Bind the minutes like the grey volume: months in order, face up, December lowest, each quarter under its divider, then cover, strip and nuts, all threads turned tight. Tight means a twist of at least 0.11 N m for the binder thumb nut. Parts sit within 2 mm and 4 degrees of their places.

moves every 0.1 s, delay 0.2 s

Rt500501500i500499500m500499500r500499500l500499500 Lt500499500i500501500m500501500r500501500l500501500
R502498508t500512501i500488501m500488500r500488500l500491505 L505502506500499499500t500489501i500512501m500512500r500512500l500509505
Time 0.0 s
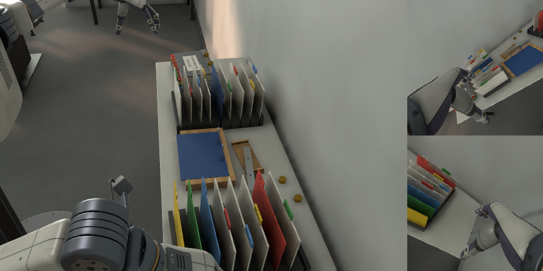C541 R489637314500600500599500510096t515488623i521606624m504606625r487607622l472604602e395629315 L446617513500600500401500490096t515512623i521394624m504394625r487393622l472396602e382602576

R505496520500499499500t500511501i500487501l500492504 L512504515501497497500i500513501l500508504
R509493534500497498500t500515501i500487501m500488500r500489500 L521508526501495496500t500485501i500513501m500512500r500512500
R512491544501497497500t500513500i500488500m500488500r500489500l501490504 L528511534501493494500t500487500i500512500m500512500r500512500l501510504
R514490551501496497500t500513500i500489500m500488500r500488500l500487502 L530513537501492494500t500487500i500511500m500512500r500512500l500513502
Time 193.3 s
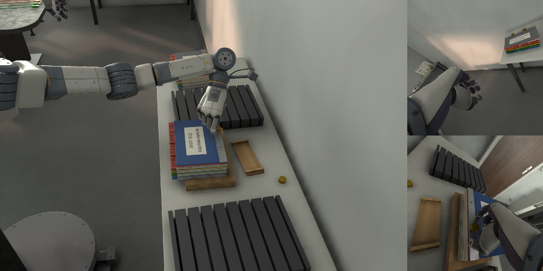C541 R507680465499600496464496407009t515530607i520562608m507545563r490543555l478542550e436637472 L362633582512599513432517429010t515465624i521441626m504440625r488440621l472438609e267629567

hold
hold
R501500499
hold
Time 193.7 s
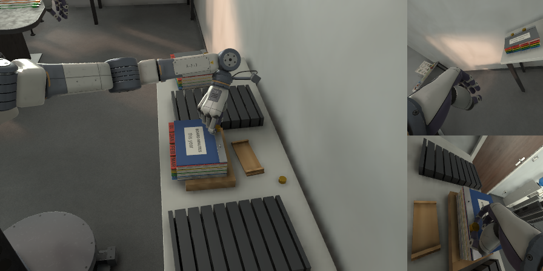C541 R507680465499600497454496411009t516530607i520562608m507545563r490543555l478542550e439633472 L362633582512599513432517429010t515465624i521441626m504440625r488440621l472438609e267630567

R501500499500503500500
R501500499500508500500e508488498
R501500499500512500500e512482496
R501500499501513500500e514481495
R501500500501511500500
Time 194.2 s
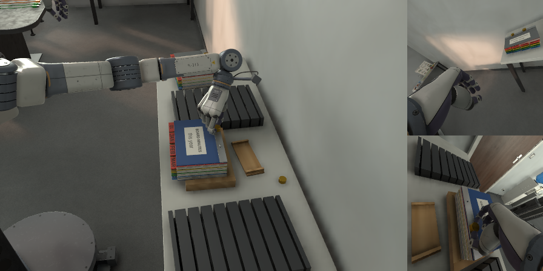C541 R507680465498600496448496414009t515530607i520562608m507545563r490543555l478542550e440631472 L362633582512599513432517429010t515465624i521441626m504440625r488440621l472438609e267630567

hold
Rt510522487
hold
hold
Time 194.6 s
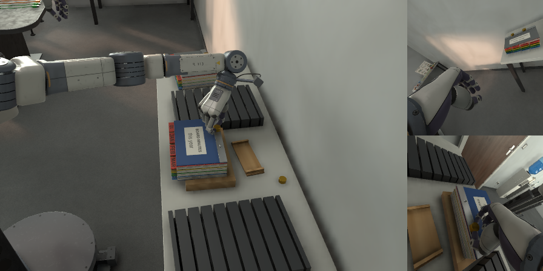C541 R507680466498600497439496420009t514530607i520563609m507545563r490543555l478542550e443626470 L362633582512599513432517429010t515465624i521441626m504440625r488440621l472438609e267629567

Rt506512495i501488494
R501500499t499500500i500499500
Rt500498500i500502500
Rt499495500i499504500
Rt501491500i499509499m500499503r500499502l500499501
Rt503491501i498508499m500499507r500498506l500498505
Rt503497499i498505499m500498507r500499504l500499504
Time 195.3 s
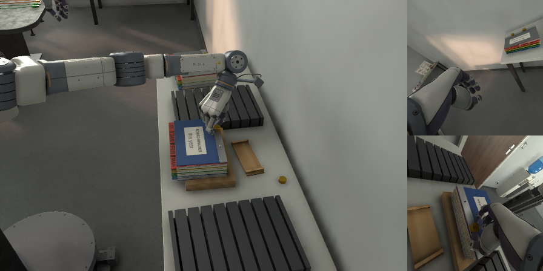C541 R507680465498600497439497421013t513527607i520565609m507545563r490543556l478542550e444626470 L363633582512599513432517429010t515465624i521441626m504440625r488440621l472438609e267629567

Ri498501499m500499507r500497504l501498504
Ri499499500r500499505l501499504
R501500499m499501503l501499504
R501499499
